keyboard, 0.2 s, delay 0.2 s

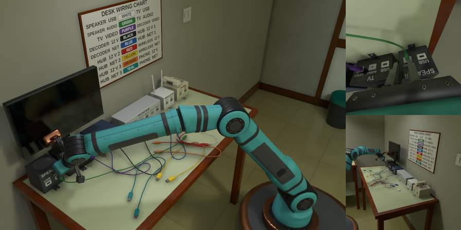R -438 841 892, -48 81 35, -59 0 -81, 24. Base. Camera 915, 0 54 84, 100 0 0

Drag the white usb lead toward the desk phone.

> d38 r11 w23 l1
